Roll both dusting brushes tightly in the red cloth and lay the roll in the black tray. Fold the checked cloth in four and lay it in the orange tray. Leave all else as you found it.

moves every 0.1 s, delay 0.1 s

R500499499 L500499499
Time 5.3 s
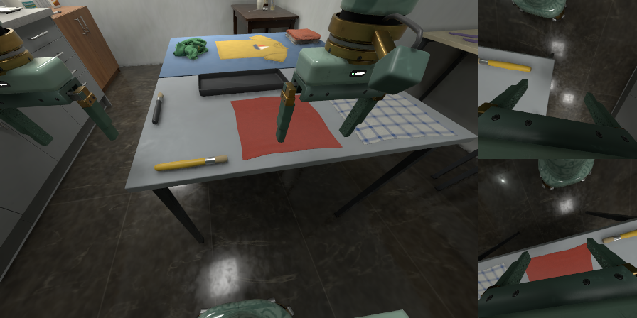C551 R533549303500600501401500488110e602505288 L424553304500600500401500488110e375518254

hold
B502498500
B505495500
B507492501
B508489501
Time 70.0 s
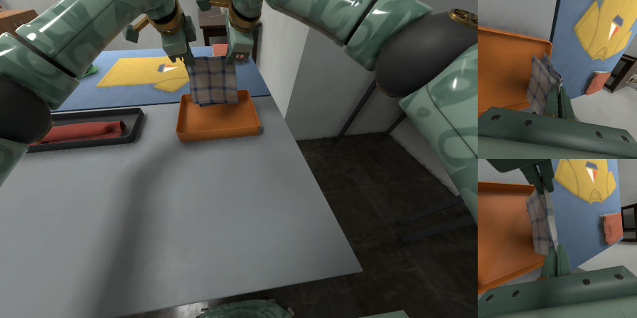C551 R493547383473581553486443581004e558519306 L464546379507581559487443581004e422529291

hold
hold
hold
hold
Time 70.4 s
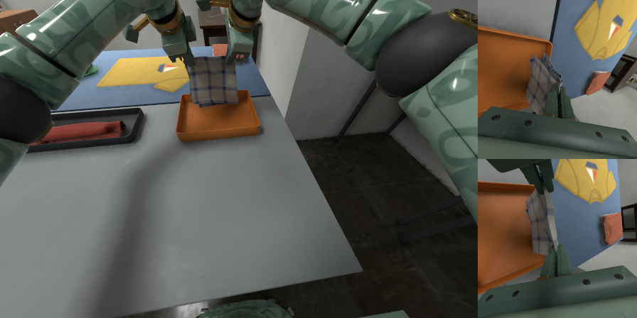C551 R493547383473581553486443581004e558519306 L464546379507581559487443581004e422529291

hold
hold
R500499501 L500499500
R499499508503500500500 L498499507503500500500
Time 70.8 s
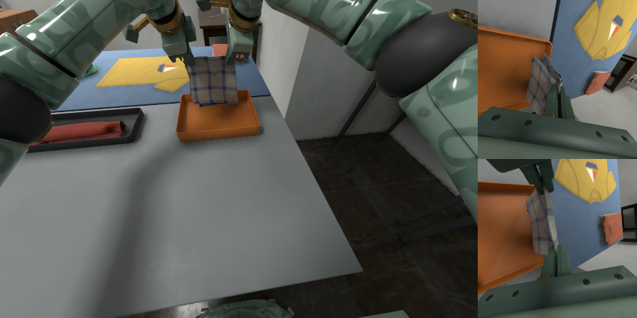C551 R493547384473581553486443581004e558519306 L464546379507581558487443581004e422529291

R497500514506500501500 L497500515507500501500
R497501516507500501500 L497500516508500501500
R498501513507501501500 L499500513506500501500
R500505503505501501500 L500505503505500500500
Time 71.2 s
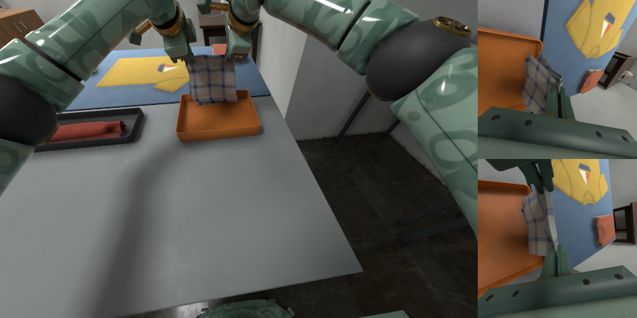C551 R491548390472575560487435575004e556521306 L463546385506575566487435575004e424531291

R502512493503500500500 L501513493
R503516484502500500500 L502517483502500500500e480512495
R504518476 L504518476
R505519471 L504518471
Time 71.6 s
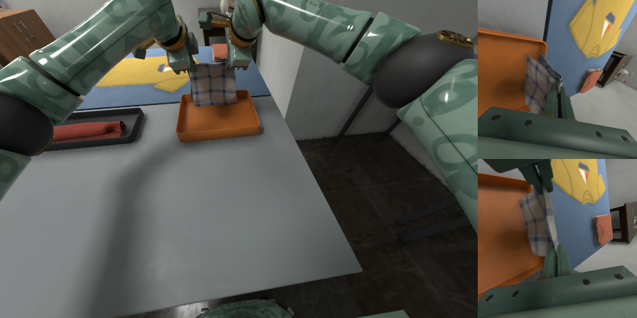C551 R492553386472573562487433573004e562524307 L464553381506573568487433573004e418535290

R505520471 L504520471
R505521473 L504522472
R505523474 L504523473
R504524475 L504524474
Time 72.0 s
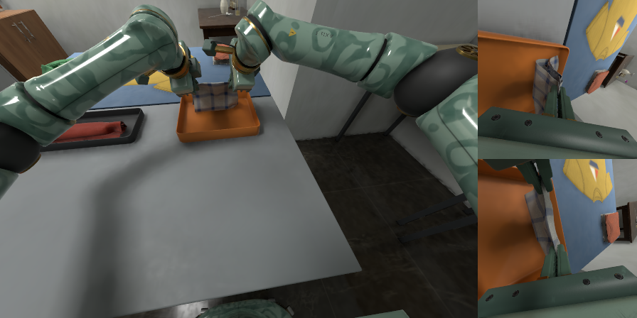C551 R494563374472573562488433573004e572528307 L466562370506573568487433573004e410541287

R504524475 L504525475
R504524476 L504523475
R504522477 L504521476
R504520478e509512498 L503519477
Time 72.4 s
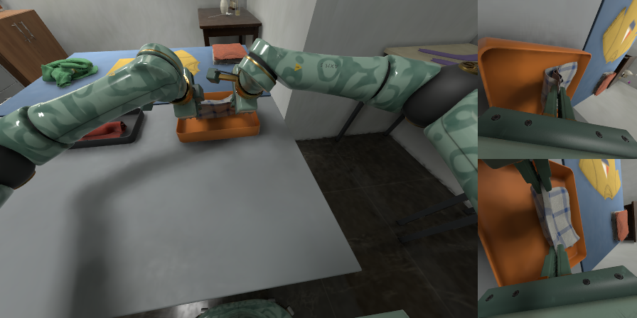C551 R496573364471573562488433573004e579533306 L467572359506573568487433573004e404547284

R504516481e506510499 L503517480
R503513483e505507499 L503513483
R502510486e504505499 L502510487
R501505492 L501505492
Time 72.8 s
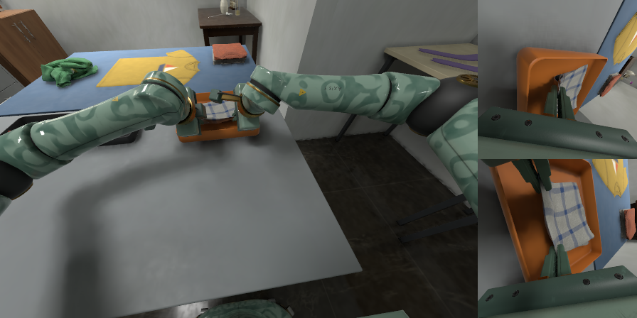C551 R497580356471573562487433573004e582536305 L469579351506573568487433573004e401552281

hold
R500500500500500499500
hold
R500499499
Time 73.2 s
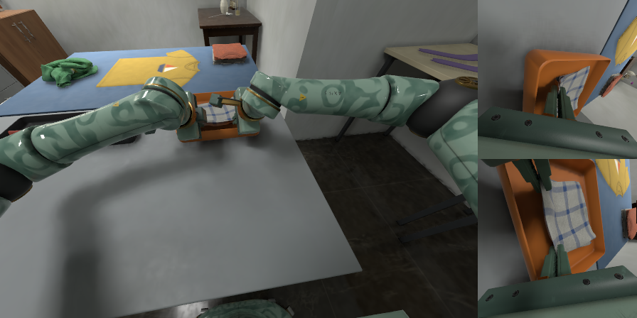C551 R497581355472573562487433573004e583537305 L469580350506573568487433573004e401552281

R500499499500500500518 L500499500500500500518
R500497501 L500497501
R500495503500500500535 L500496503500500500522
R499493505 L499494505
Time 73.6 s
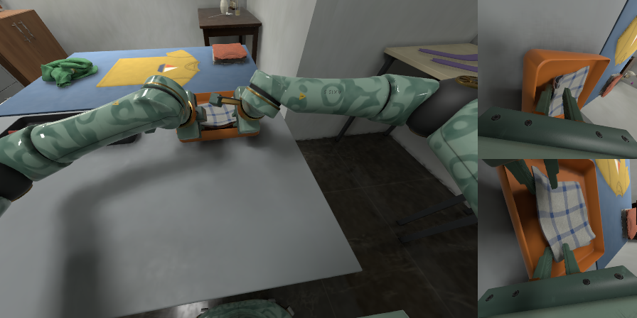C551 R497580355472573562487433573040e582537305 L469579351506573568487433573040e401552281

R499493506 L499493506
R500492503 L499491502
R502490497 L499490496
R504487490 L498487490
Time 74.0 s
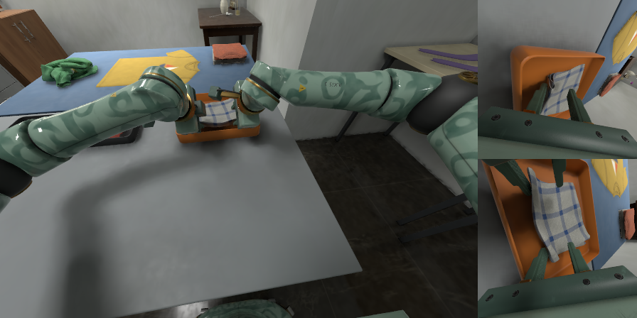C551 R497578357472574562487433573040e582535305 L468576352506573568487433573040e402551282

R507483485 L498483485
R509477480 L498477479
R512474476 L497474473499500500500e490477496
R518475472495501497500 L492475468494499501500
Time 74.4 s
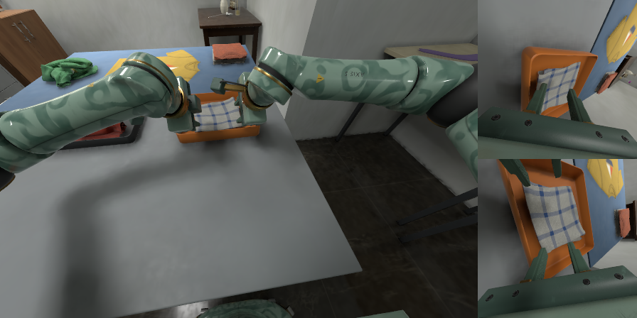C551 R501568349472573562487433573040e587529303 L467567343506573568487433573040e398544280

R524479469489502494500 L487479463488498502500
R528484468485503492500 L483484461484497503500
R530487469484503492500 L480488462482497503500
R531489471484504491500 L480490463482498503500
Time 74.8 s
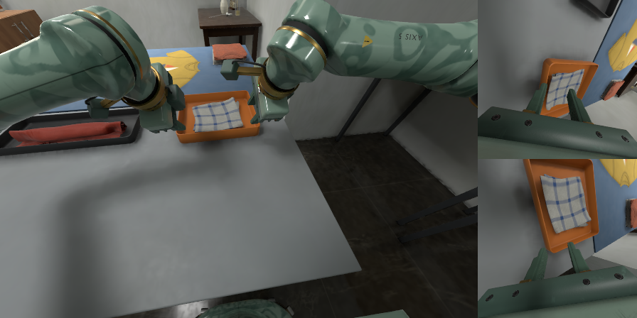C551 R511562337480584550485447583040e592522300 L462561329502584555487446583040e394534278

R528491473484504491500 L482491466482498503500
R524492475484503491500 L483492470482497503500
R521493479485503492500 L486493474483497503500
R513496487490502495500 L492495483489498502500
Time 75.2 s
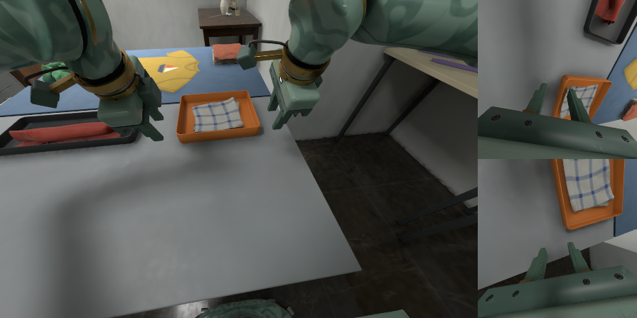C551 R522558327493595531484468593040e595515296 L454557316497595532485468594040e390523273

hold
hold
hold
R493501514502500500491
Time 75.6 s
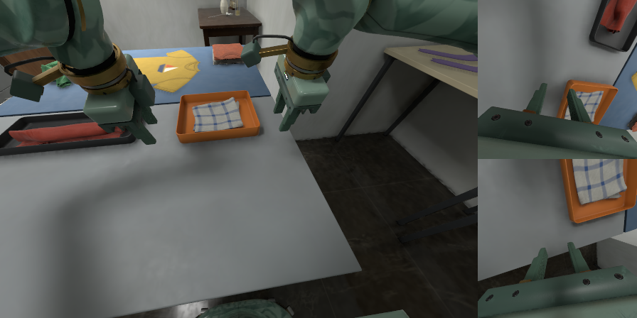C551 R524558325496597525484474595040e596513296 L453556313496596526484474595040e389519272

R485504529503500500482
R479507539503500501500
R477507544503500501473
R476507546503500501500
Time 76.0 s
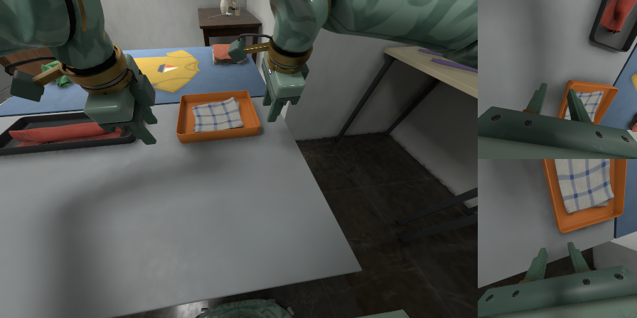C551 R517560337495596528485471595040e589514299 L453556313496596526484474595040e389519272

R475507546503500501471
R475507546504499501500
R475507546504499501495
R475507547504500501500
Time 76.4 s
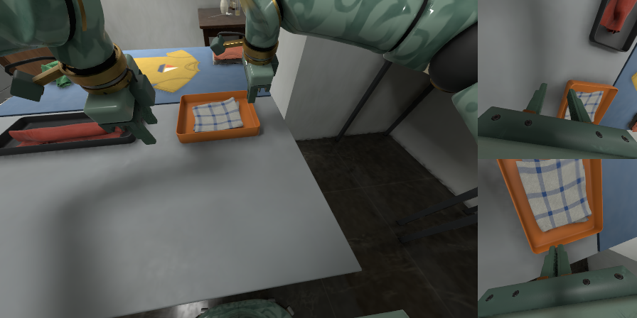C551 R506563360495595532484468593000e570518305 L453556313496596526484474595040e389519272

R475507547504500501500
R476508544504500501500
R478509541504499501500
R483517531504499501500
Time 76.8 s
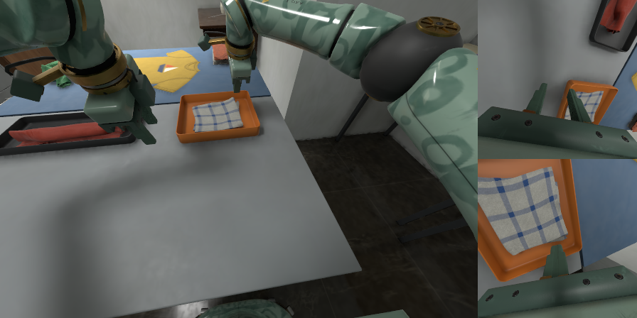C551 R497566377494593535485464592000e554521306 L453556313496596526484474595040e389519272

R490527519504500501500
R496531510505500501500
R498529504
R499523501504500500500
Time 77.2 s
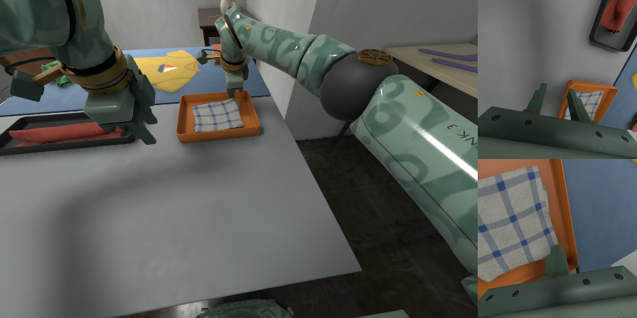C551 R494577384493592540485460590000e542529305 L453556313496596526484474595040e389519272

R500516500504500500500
R501497500
R501476499
R503460494
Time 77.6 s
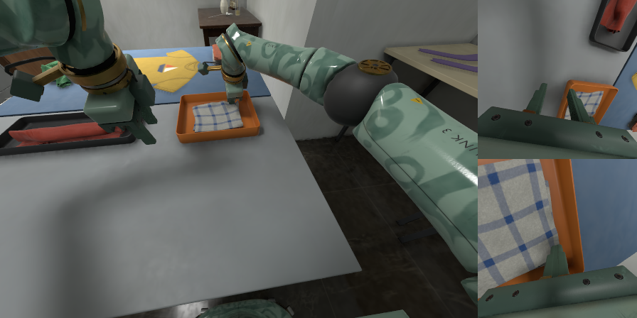C551 R494579384493590543485456589000e545530306 L453556313496597526484474595040e389519272

R506455488
R514465477e534480502
R521479465500500500510
R526491457500500500508
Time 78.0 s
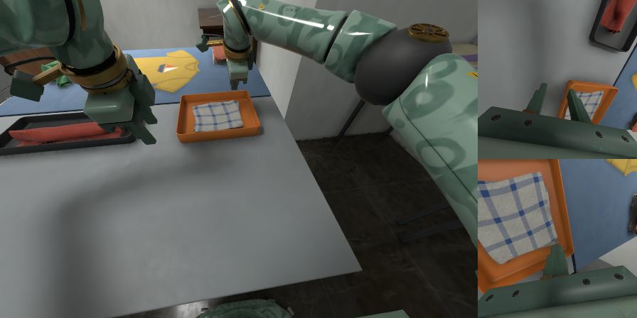C551 R498565377493590544485456588000e553522306 L453556313496597526484474595040e390519272

R527495455499500500513 L500499499
R527498455
R527498455499500499508
R527498455
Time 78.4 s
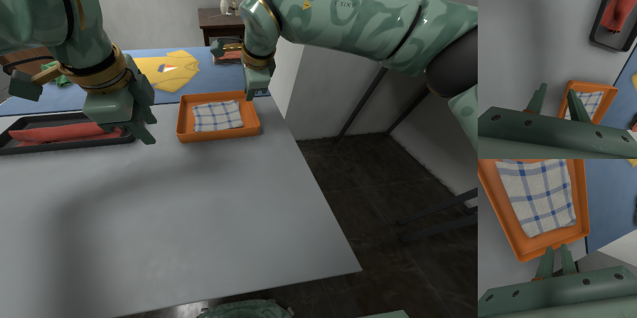C551 R509563359492590544485456588024e575518305 L453556313496597526484474595040e389519272

R526498456499500500508
R525499457499500500500
R523498460499500499509
R520498465
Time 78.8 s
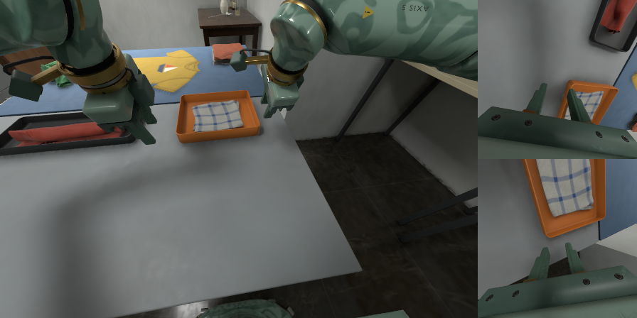C551 R520562338492589544484455588040e594516297 L453556313496597526484474595040e389519272

R517499471
R511500481
R505500492
hold
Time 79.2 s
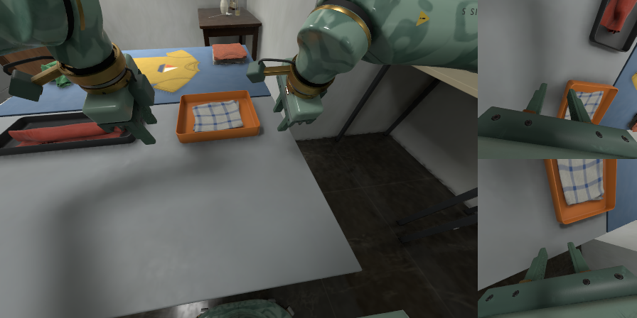C551 R525562330493590543484456588040e600516294 L453556313496596526484474595040e389519272

hold
hold
hold
hold
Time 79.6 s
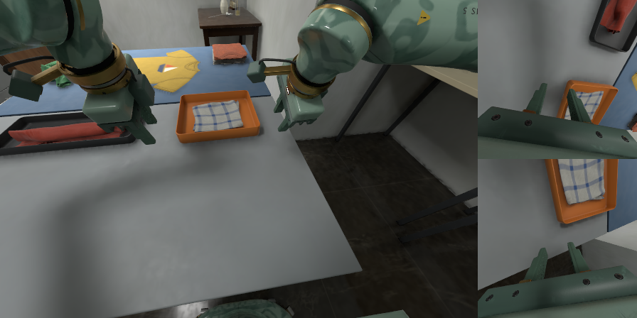C551 R525562330493590543484456589040e600516294 L453556313496596526484474595040e389519272

hold
hold
hold
hold
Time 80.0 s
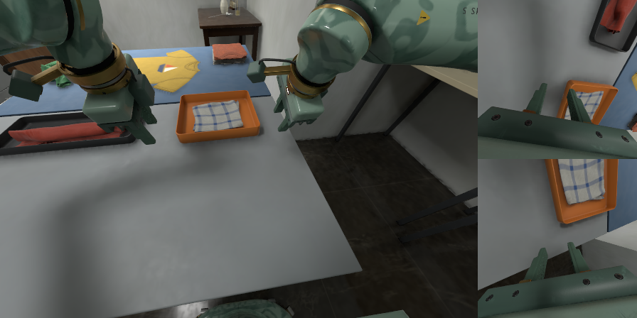C551 R525562330493590543484456589040e600516294 L453556313496596526484474595040e389519272

hold
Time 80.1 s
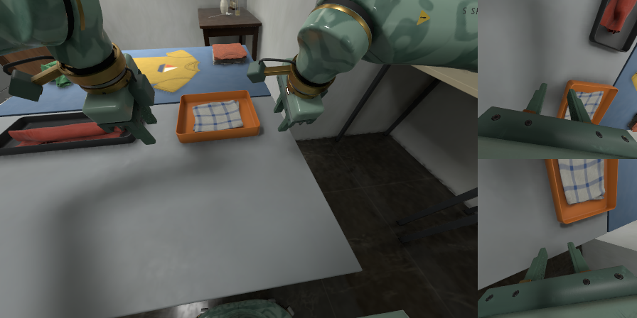C551 R525562330493590543484456589040e600516294 L453556313496596526484474595040e389519272

hold
hold
hold
R500499499
done
